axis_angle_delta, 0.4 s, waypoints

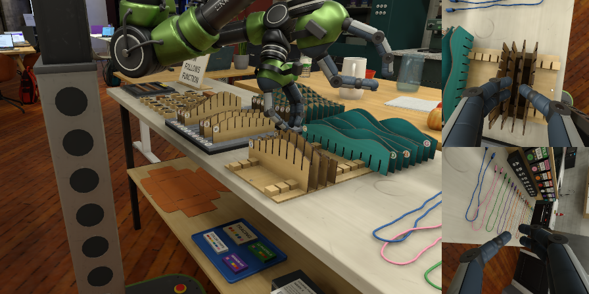R 336 -489 286, 57 -58 -59, 41 -42 81, 12, tips 0 -15 145, 12 14 147, -12 14 147. L 346 -241 135, 22 -31 -93, -97 -19 -16, 11, tips 0 14 145, 12 -14 147, -12 -14 146. Base. Camera -100 -905 381, 35 86 -36, 92 -38 -1

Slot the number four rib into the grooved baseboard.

right position: 0.0 0.0 0.0; rotation: -0.85 -0.52 0.06 0.1; gripper: 1.3; thumb: 0.0 0.0 0.0; index: 0.0 0.1 0.0; middle: 0.0 0.1 0.0
left position: -0.1 0.1 -1.9; gripper: 1.1; thumb: 0.0 0.0 0.0; index: 0.0 0.0 0.0; middle: 0.0 0.0 0.0
base: 0.0 0.0 0.0
